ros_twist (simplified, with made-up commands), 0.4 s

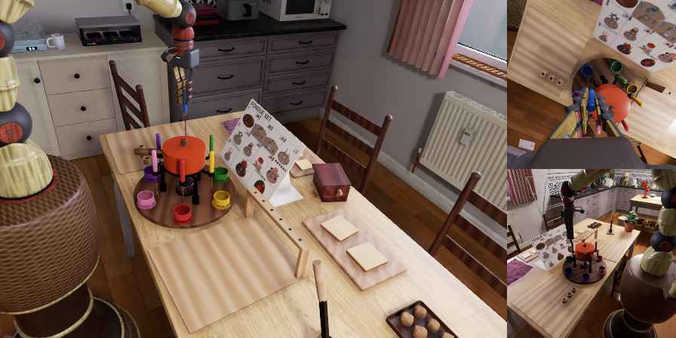R 579 -69 342, 0 0 -100, 18 -98 0, 13. Base. Camera -231 -1028 927, 65 50 -57, 65 -75 7

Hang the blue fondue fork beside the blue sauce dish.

twist: {linear: {x: -0.001, y: 0.001, z: -0.014}, angular: {x: 0.00, y: 0.00, z: 0.00}}
gripper: {position: 0.000}
cmd_vel: {linear: {x: 0.000, y: 0.000}, angular: {z: 0.000}}
